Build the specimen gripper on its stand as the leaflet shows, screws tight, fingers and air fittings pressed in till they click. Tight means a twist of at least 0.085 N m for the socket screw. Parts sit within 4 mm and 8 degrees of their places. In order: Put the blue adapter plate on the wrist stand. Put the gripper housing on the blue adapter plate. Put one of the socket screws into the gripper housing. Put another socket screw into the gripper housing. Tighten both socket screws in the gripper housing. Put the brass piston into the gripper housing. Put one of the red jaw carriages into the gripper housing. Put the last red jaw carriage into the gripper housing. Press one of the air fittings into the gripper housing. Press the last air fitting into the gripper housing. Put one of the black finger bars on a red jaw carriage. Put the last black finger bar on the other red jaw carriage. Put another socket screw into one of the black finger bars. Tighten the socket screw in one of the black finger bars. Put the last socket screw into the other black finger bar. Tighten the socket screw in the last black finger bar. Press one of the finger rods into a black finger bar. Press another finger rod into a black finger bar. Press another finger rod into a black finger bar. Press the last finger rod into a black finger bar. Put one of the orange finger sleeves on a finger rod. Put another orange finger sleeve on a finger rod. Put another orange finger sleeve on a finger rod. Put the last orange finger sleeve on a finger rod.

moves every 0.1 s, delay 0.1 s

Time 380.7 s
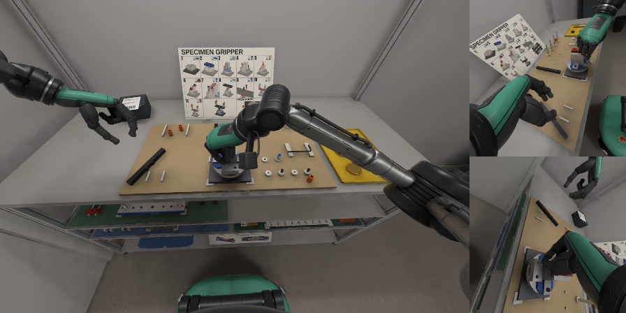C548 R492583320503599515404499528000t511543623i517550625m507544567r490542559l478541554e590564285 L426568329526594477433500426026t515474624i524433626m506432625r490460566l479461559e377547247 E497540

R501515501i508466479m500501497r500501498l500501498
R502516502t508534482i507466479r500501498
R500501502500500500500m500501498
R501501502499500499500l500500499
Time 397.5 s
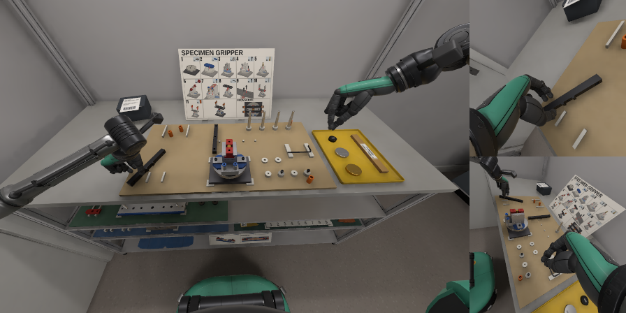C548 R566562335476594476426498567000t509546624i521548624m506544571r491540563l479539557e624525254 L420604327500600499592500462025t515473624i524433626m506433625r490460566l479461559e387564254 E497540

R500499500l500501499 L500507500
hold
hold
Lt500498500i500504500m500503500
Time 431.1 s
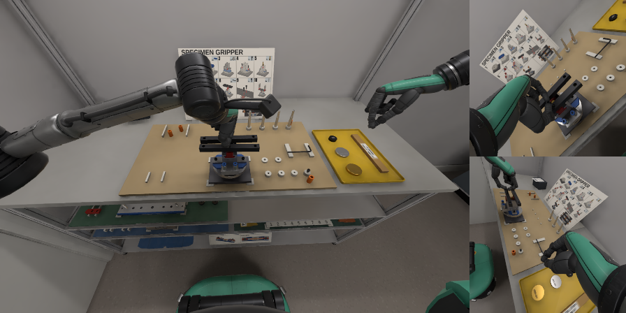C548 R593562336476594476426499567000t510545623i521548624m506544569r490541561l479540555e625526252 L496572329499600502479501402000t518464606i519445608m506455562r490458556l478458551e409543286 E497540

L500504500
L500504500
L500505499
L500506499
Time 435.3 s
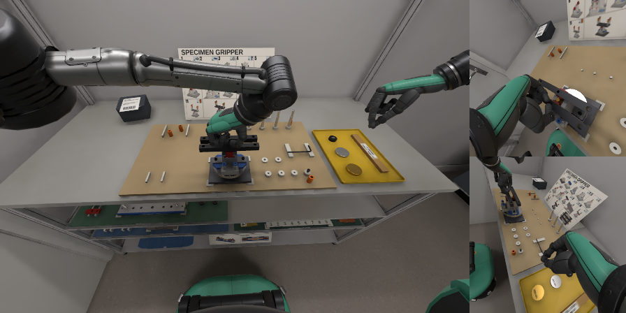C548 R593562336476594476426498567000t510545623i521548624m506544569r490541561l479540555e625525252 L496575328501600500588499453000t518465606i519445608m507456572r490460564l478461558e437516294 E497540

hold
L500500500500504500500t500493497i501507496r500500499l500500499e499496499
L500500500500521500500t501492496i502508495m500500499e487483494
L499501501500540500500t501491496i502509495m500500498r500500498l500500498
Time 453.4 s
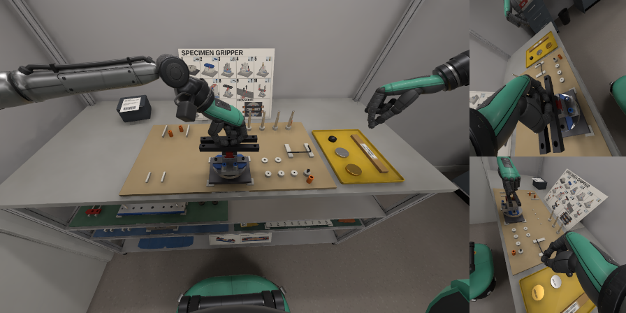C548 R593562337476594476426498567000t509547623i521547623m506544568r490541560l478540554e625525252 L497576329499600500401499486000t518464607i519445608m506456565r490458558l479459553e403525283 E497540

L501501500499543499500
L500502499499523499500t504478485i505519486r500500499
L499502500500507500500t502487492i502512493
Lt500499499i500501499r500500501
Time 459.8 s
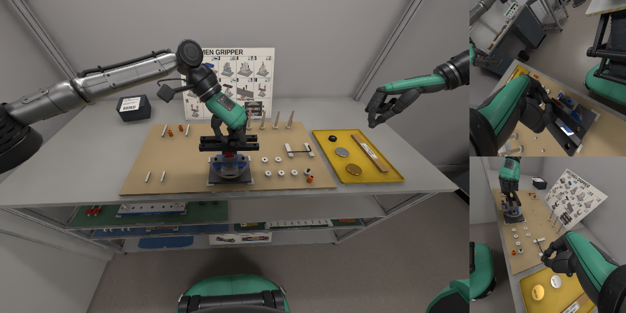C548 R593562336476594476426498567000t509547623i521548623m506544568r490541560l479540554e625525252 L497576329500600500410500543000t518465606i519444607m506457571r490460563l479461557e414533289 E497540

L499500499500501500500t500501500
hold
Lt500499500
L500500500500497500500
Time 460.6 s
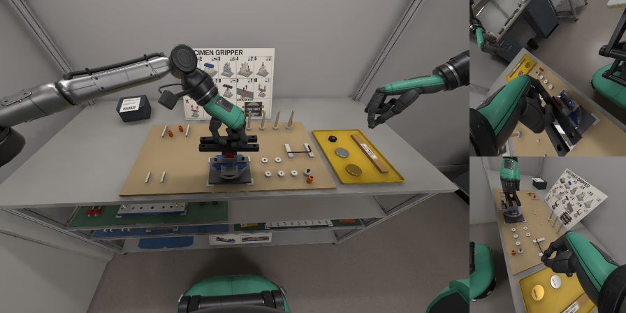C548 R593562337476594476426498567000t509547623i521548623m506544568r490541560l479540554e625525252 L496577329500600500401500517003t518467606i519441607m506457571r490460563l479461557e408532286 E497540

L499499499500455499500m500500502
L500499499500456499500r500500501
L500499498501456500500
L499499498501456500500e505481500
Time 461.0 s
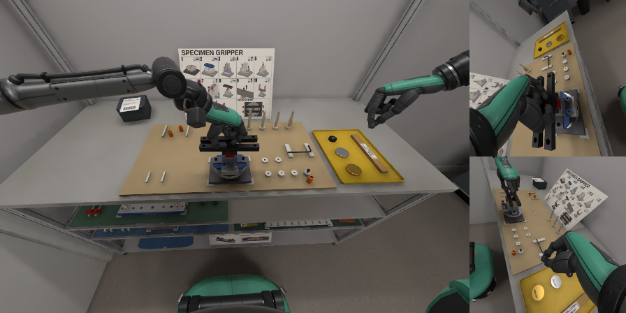C548 R593562336476594476426499567000t509547623i521548623m506544568r490541560l479540554e625525252 L496576329500600500413500452004t518467606i518439607m506457574r490460565l478461559e400524280 E497540

L500499499501455500500
L500499499501454500500
L500500499500453500500e529489516
L500499499500453501500
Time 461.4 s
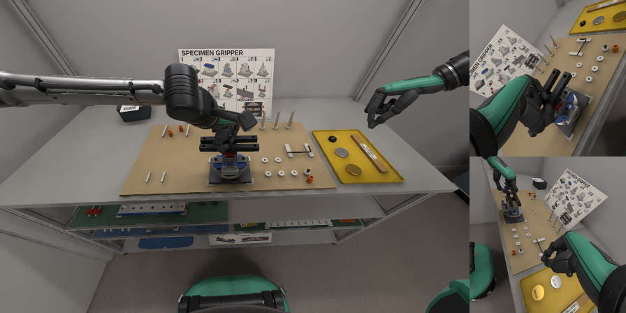C548 R593562337476594476426499567000t509547623i521548623m506544568r490541560l479540554e625525252 L496576328500600500461500408004t518467606i518439607m506457574r490460566l478461559e404518282 E497540

L500499499500453501500e540489518
L501499499501453501500
L501499499500453501500
L501500498500454501500e545496512
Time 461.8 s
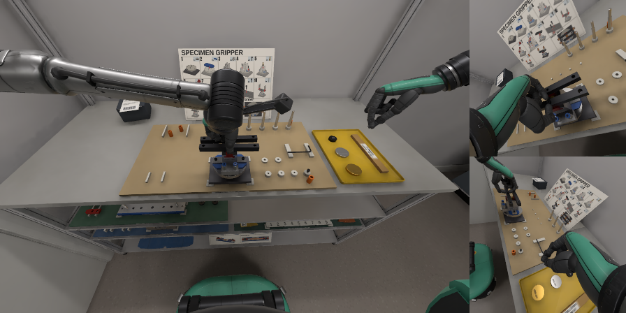C548 R593562336476594476426499567000t509547623i521548623m506544568r490541560l479540554e625525252 L495576328500600500530500404004t518467606i518439607m506457574r490460566l478461559e420513289 E497540

L501500498500454501500e545492508
L501499498499455501500t500499501i500501501e542489504
L500500499499469501500t500496501i501504501e529491501
L499499500i501505500
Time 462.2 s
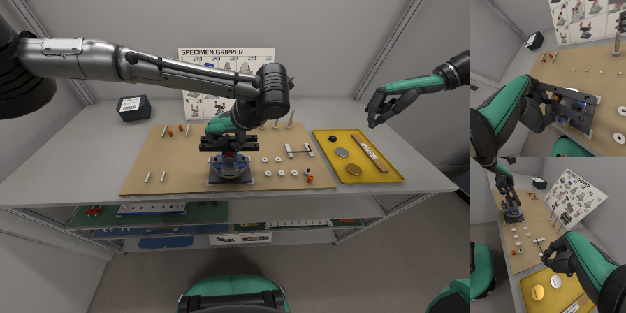C548 R593562336476594476426499567000t509547623i521548623m506544568r490541560l479540554e625525252 L496577327500600500583500444004t518466606i518439608m506457574r490460566l478461559e437511292 E497540

Li501506500
Lt499503500i500505500
Rt501499500 Lt500500498i500502498
Lt500497497i500502497m500500499r500500499l501500499
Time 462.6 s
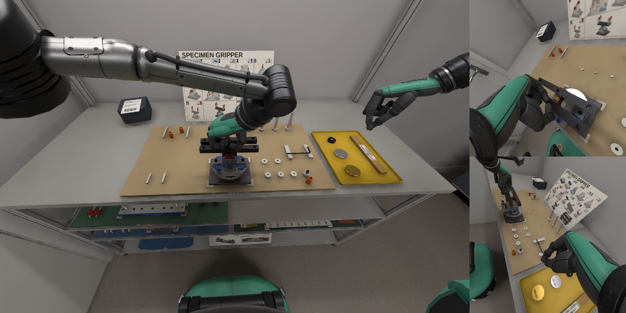C548 R593563337476594476426498567000t509547623i521548623m506544568r490541560l479540554e625526252 L496577328499600500589501454000t518465607i519445609m506457574r490460566l478461559e440511293 E497540

Ri501500500 L500500500t500494498i500503498m500500498r500500498
L500499500500502500500t500495499l500500498
L499500500500517500500m500500498r500500498
Rt502502500i500498500l500500501 L499500501500537500500t501495497i501505498m500500498r500499498l500500498
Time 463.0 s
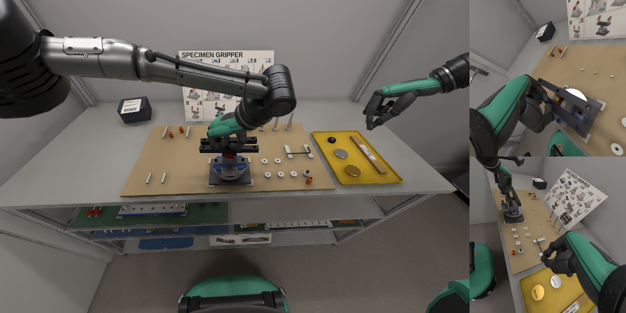C548 R593563337476594476426498567000t509546623i522548623m506544568r490541560l479540554e625526252 L496577328499600499588501452000t518464606i519445608m507457572r490460564l479461558e440511293 E497540

Rt504515494i501485493 L499501501499548500500t501494497m500500497r500499498l500499498e463490490
Rt504523489i503479489m500500498r500501498l500500499 L499501501499551500500i501506497r500499498
Rt504513494i504487493m500500497l500501498 L499501501499552500500t501492496m500500498
Rt504502500i504502501m500500497r500501497 L500501501500552500500i501507496r500500499l501500499e454506484
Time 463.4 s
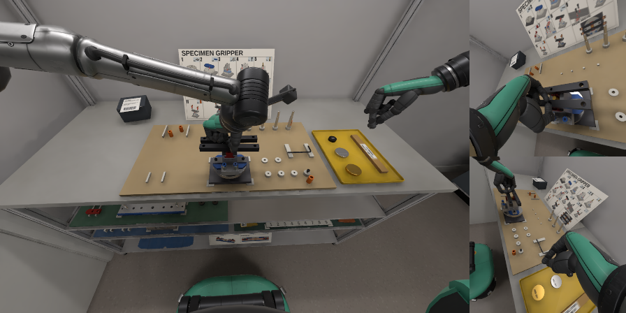C548 R593562336476594476426499567000t507551621i519540620m506545567r490542560l479540555e625526252 L496576328499600500542500409000t518464606i519445608m507457569r490459562l478460556e426507289 E497540

Rt503494503i503511504m500500497r500501497l500501498 L500501501500552499500t501491496
Rr500500498 L500501501499552499500t501491495i502508496e460512482
Rm500499500r500499501l501499500 L501501501499549500500t501490495i502509495
Rm500499502r500499502l501499502 L501501500500545499500
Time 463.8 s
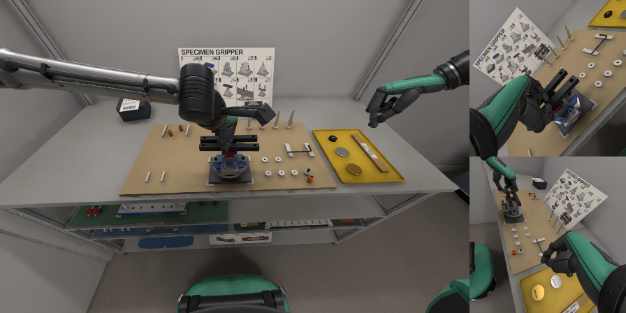C548 R593562336476594476426498567000t509548622i522545622m506546565r490543557l478542552e625525252 L496576329499600500466500406000t518464606i519445608m507457568r490459561l479460555e407510281 E497540

Rr500499503 L501501500500543499500t501489494i501510494
Rt501498501m500499502 L501501500499542499500
Rl500500501 L501501501499542499500t502488493i501511493r500500499e497530505
L502501501499544499500e506542512
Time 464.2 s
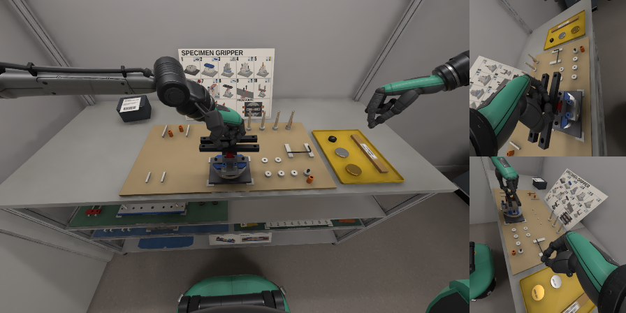C548 R593562337476594476426499567000t509548623i522547622m506544566r490541560l479541554e625525252 L496576329499600501416500446000t517464606i520445608m507457568r490459561l479460555e401517279 E497540

Rm500500501 L501501500499548500500t502487493i501512493m500499499l500500499
Ri500501501 L501501500499550500500t502486492i501513492
L502501499499550500500
L501501499498535500500t502485491i502514491m500500499r499499499
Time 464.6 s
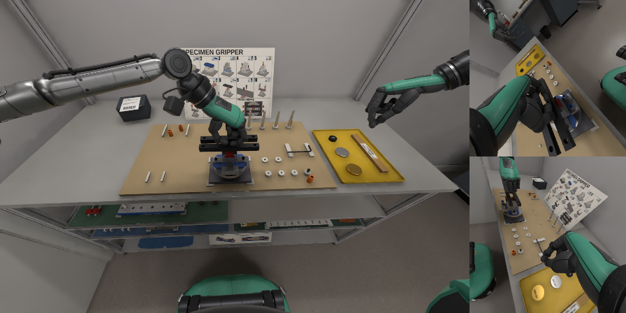C548 R593561336476594476426499567000t509547623i522547622m506544567r490541560l478541554e625525252 L497576329500600501401500513000t518464606i519445608m507456568r490459560l479460554e407531285 E497540

L501501499498515500500t502486492i503512492
L499501500t501494497i501505497r500500499
Rt502499501 L498501500t500501500i499500500m500500501r501501501
Li500499500
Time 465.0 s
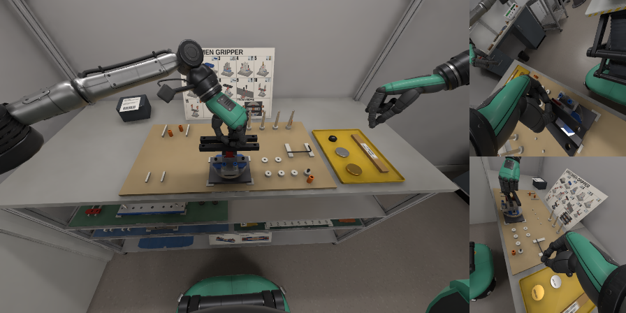C548 R593562336476594476426499567000t509547623i522547623m506544567r490541560l478541554e625525252 L497576329501600500410501543000t518464606i519445608m507456567r490458559l479460554e414533289 E497540

Lt500503500i500498500
L499501500500500500500t500503500i499497500
Lt500503500i499496500
Lt500501500
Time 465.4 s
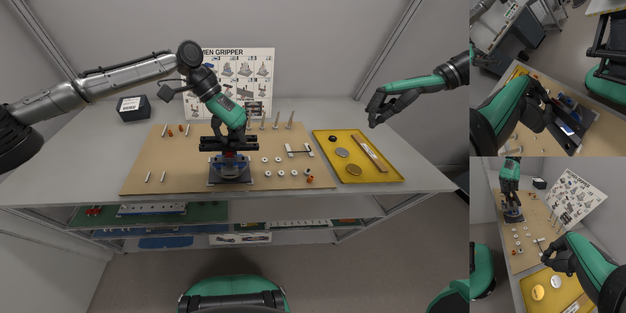C548 R593562336476594476426499567000t509547624i522547623m506544567r490541560l478541554e625525252 L497576329501600500410500543002t518466606i518443608m507456568r491459560l479460554e414533289 E497540

L500500500i499497500l500500501
Rt502500500 L500500501i500499500m500500502r499500502l500501502
L500500501500501500500r499501503l500502503
L500500500500500500500m500500502
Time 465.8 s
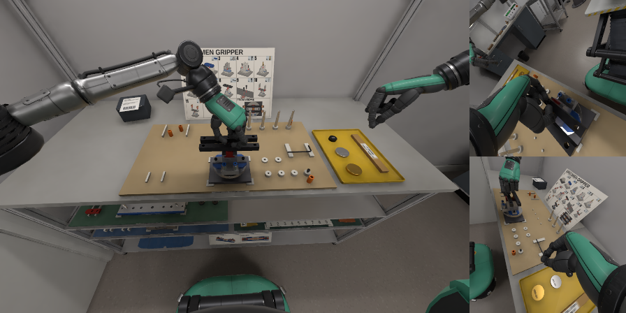C548 R593562336476594476426499567000t510547624i522547623m506544567r490541560l478541554e625525252 L497576329501600500410501543005t518467606i518439608m507456568r491459561l479460555e414534289 E497540

L499500500500485500500m500500502r500500502l500500502e487495493
L498500500500465500500m500500502r500500502l501500502
L498499499500455500500m500500502r500500502
L498500498500454499500m499500502r500500502e473483482
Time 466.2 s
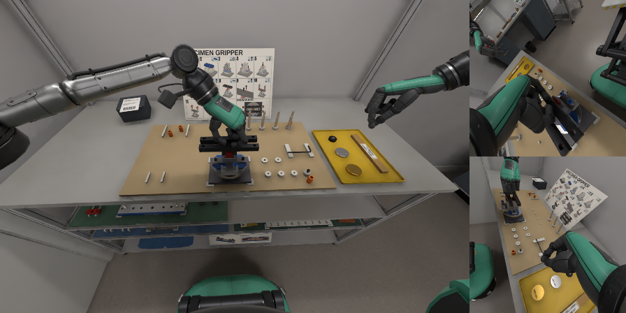C548 R593562337476594476426498567000t510547623i522547623m506544567r490541560l478541554e625525252 L496577330500600500402500520005t518467606i518439608m507456571r490460564l479461558e408532286 E497540

L499499499501455499500l500499501
L499499499501455500500m500500502
L500499499501456500500
L500499499501456500500
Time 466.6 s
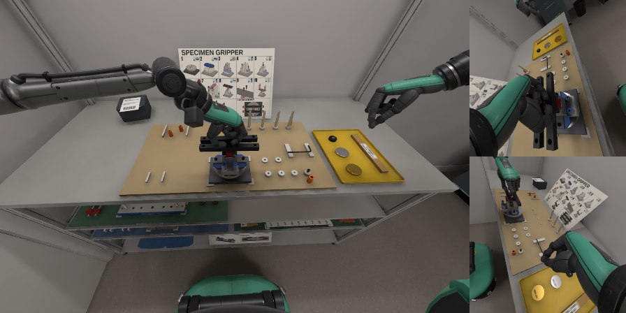C548 R593562336476594476426499567000t510547623i522547623m506544567r490541560l478541554e625525252 L496577329500600500411500454005t518467606i518439608m506456573r490460566l479461559e400524280 E497540

L499499498501455500500
L499499499501454500500e518486510
L500500499500454500500
L501500499500453501500
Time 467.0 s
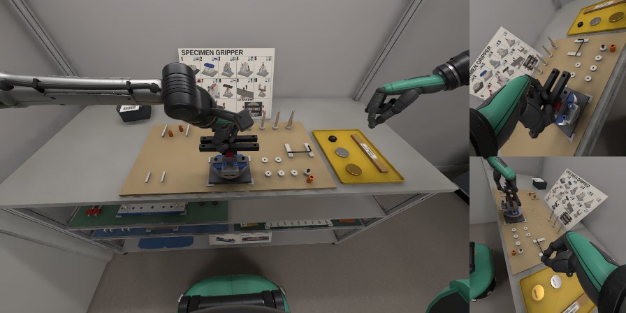C548 R593562336476594476426499567000t510547623i522547623m506544567r490541560l478541554e625525252 L495576329500600500458500409005t518467606i518439608m506456574r490460566l479461560e404518281 E497540

L501499499501453501500e541490519
L501499499501454501500
L500499499500453501500
L501500498500453501500e543498513
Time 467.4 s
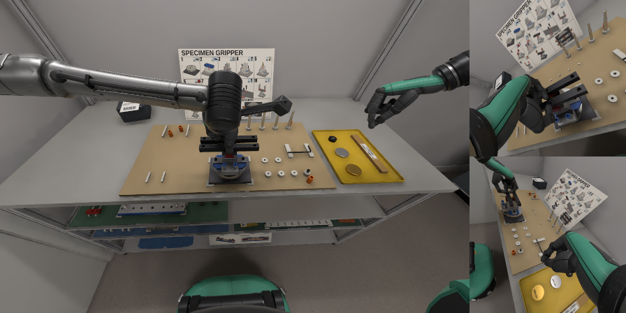C548 R593562337476594476426499567000t510547623i522547623m506544567r490541560l478541554e625525252 L495577328500600500525500403005t518467606i518439608m506456574r490460566l479461560e418514289 E497540

L501500498499454501500e545489508
L501500499499454501500e544485504
L500499499500465502500t500495500i500505500
L499498499500484501500
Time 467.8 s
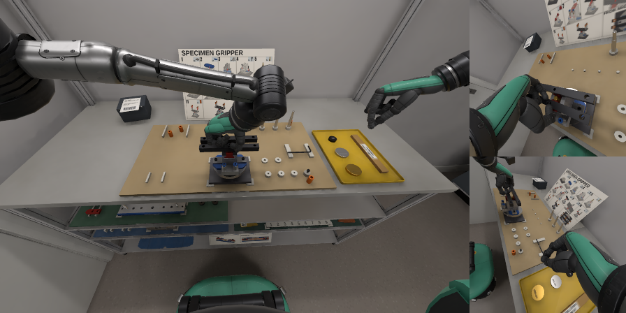C548 R593562337476594476426499567000t510547623i522547623m506544567r490541560l478541554e625525252 L496577328500600500581500442005t518467606i518439608m506456574r490460566l479461560e436511292 E497540

Li501505500e503499501
Lt500503500i501505500
Lt500498497i501505497
L500500500500501500500t501488492i502511492m500500497r500500498l500500498
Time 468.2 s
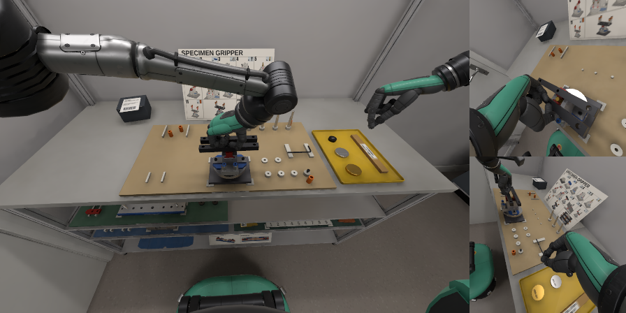C548 R593562337476594476426499567000t510547623i522547623m506544567r490541560l478541554e625525252 L496576328499600500589500454000t518465607i519444608m506456574r490460566l479461560e440511292 E497540

Lt501489494i501507494r500500497
L500500500500501500500t501488495i501509495m500500497r500500497l500500497
L499500500500514500500t502488494i502510494m500500497r500500497
L499500501499533500500t502487494i502511494m500500497l501499498
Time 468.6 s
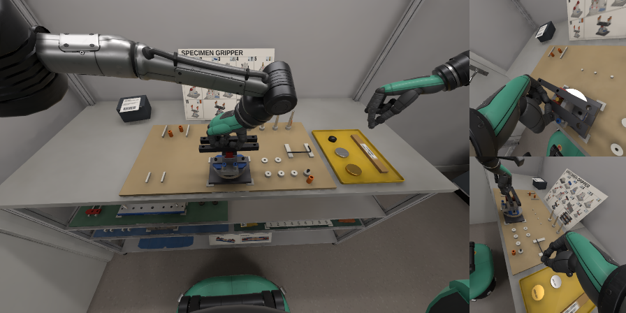C548 R593562337476594476426498567000t510547623i522547623m506544567r490541560l478541554e625525252 L496577328499600500588500453000t517465606i519445607m507456571r490460563l479461557e439511292 E497540

L499501501499546500500t502487493r500499498l500499498e464491491
L499501501500551500500t502486492i503512492m500500498
L500501501500552500500e455499486
L500501501499552500500t502485491i502514491r500499498l500500499
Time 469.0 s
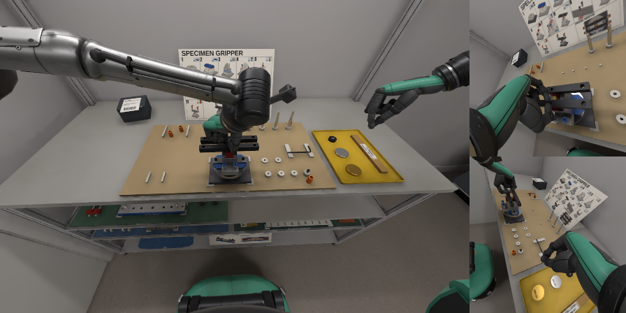C548 R593562337476594476426498567000t510547623i522547623m506544567r490541560l478541554e625526252 L496577328499600500545500411000t518464606i520445608m507456568r490459561l478460555e426508289 E497540

L500501501499552500500e454508482
Rt501499500 L500501501500552499500t502483490i503515490m500500499
L500501501500550499500
L501502500500546499500t503482489i504516489l501500499e477512489
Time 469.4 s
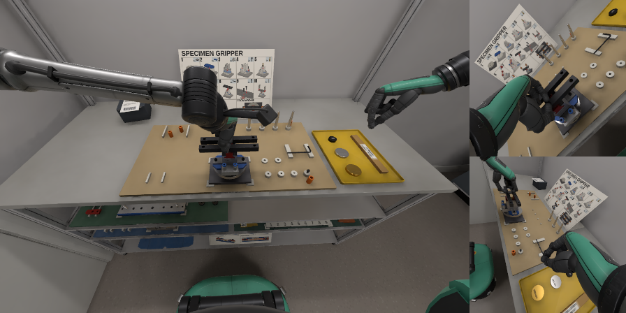C548 R593562337476594476426498567000t510547623i522547623m506544567r490541560l478541554e625526252 L496577329499600500470500405000t518464606i519445608m507456567r490459559l478460554e408511282 E497540

Rt501499501 L501502501499543500500
L501502501499542500500
L501501501499542499500t503481488i504518488m500500499r500499499l500499499
L501501501499544499500e502535509
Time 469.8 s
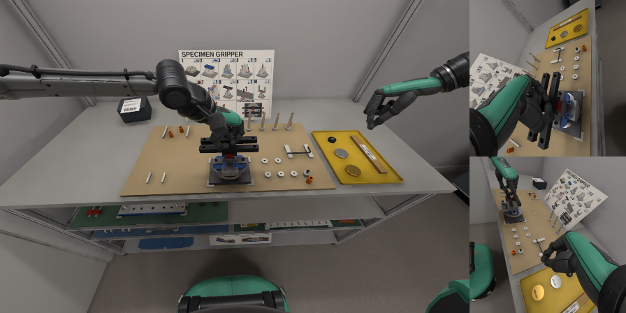C548 R593563337476594476426498567000t509547624i522547623m506544568r490541560l478541554e625526252 L496577330499600501417499444000t518464606i519445608m507456566r490459559l479460553e401517280 E497540

Rt502500500 L501501500499547499500t503480487i504519487
L501502500499550500500
L501502499499551500500t503479486i504519486m500499499r499500499
L501501499498539500500t503478485i504520485
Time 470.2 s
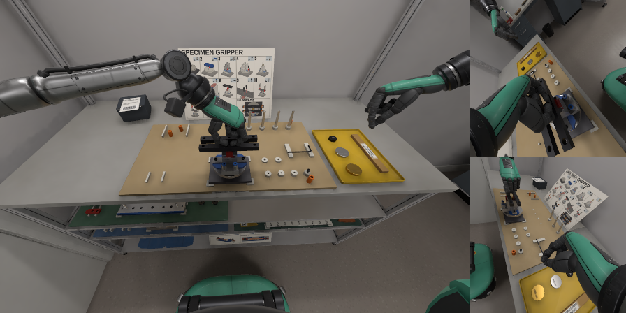C548 R593562336476594476426499567000t510547623i522547623m506544568r490541560l478541554e625525252 L497576329500600501400500509000t518464606i519445608m507456565r490458558l478459552e406529285 E497540

L501502499498518500500
L500502500499505500500t502489494i502510494
L498502500t500501500i500501500m500501501r501500500
L498502500i499499500
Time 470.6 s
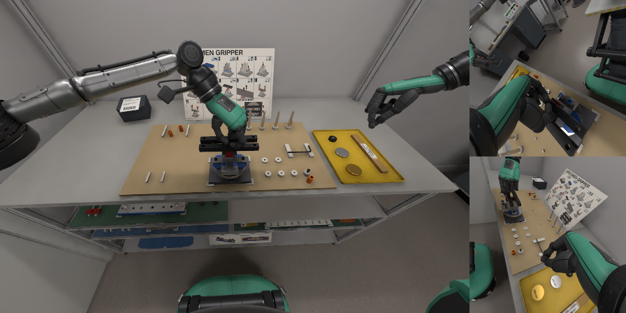C548 R593562337476594476426498567000t510547623i522547623m506544568r490541560l478541554e625525252 L497576329501600501410501543000t518464606i520445608m507455564r490458557l478459552e414532289 E497540

L498502500t500502500i499498500
Lt500503500i499497500
Lt500504500i500496500
Lt500502500
